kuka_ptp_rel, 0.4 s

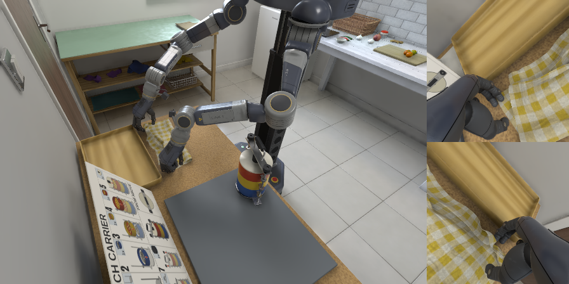R joints 29 59 -87 66 43 -53 34, 605 -119 24, -10 -2 -100, 97 20 -10, 45, tips 15 18 124, 24 75 125, 6 80 125, -10 40 66, -21 40 59. L joints 32 64 -92 63 54 -59 36, 590 173 21, -26 2 -96, -96 5 26, 28, tips 15 -26 124, 24 -70 125, 6 -68 125, -10 -40 66, -21 -39 60. Torso joints 580. Base. Camera 772 743 707, -38 -61 -69, -86 51 2

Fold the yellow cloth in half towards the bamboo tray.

R: PTP_REL {A1 4.51, A2 0.81, A3 -1.52, A4 5.08, A5 0.45, A6 2.97, A7 -3.78}
R: GRIP(43.6)
R: SET_middle({middle_x 0.0, middle_y -4.6, middle_z 0.1})
R: SET_little({little_x -0.2, little_y -1.0, little_z 1.4})
L: PTP_REL {A1 3.62, A2 1.42, A3 -1.66, A4 5.40, A5 -0.61, A6 0.59, A7 0.80}
L: GRIP(27.5)
L: SET_index({index_x -0.6, index_y 2.4, index_z 0.1})
